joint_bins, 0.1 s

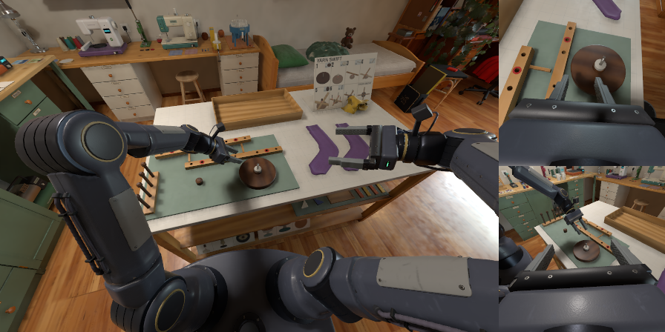R joints 39 -11 -2 109 53 88 66, 352 -272 315, 49 80 -35, 86 -50 5, 110. L joints -19 36 -15 98 50 43 75, 522 6 106, 19 -70 -69, -97 -26 0, 50. Torso joints 426. Base. Camera 48 -7 633, 62 -5 -78, -8 -100 0

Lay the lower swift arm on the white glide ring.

128 128 128 128 128 128 128 255 138 132 127 116 125 141 125 115 128 128 128 128
